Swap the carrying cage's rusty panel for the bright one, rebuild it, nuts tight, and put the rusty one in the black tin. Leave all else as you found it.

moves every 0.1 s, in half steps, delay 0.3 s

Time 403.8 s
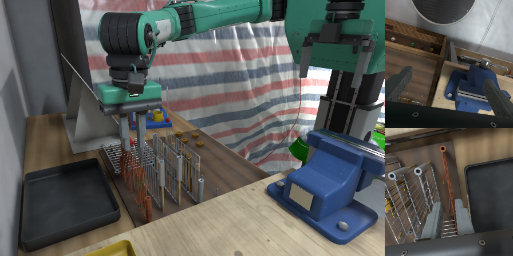C523 R471555362499600500414499449020e489495453 L578526390500600501559501420110e614482305

R583492549
R575502546
R551514531
R529522517
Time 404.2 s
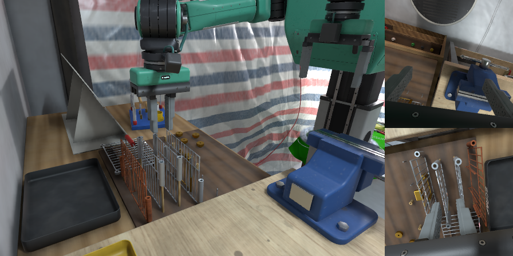C523 R487549370499600499414499449024e484493463 L578526390500600501559501420110e614482305

R513516508
hold
hold
hold
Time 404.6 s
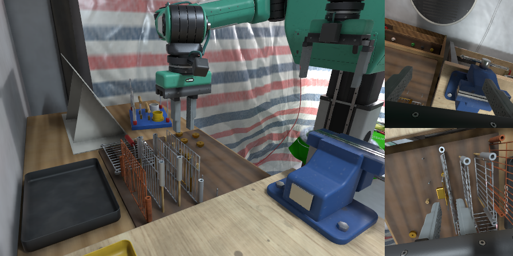C523 R496553376500600500414500449024e483496468 L578526390500600500559500420110e614482305

R501520502
R501540502
R501550502
R501548502
R501544502
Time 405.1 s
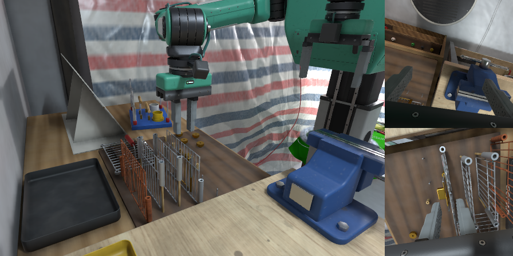C523 R496554376500600500414500449024e483497469 L578526390500600500559500420110e614482305

R501536502
R501520502
R501506502
hold
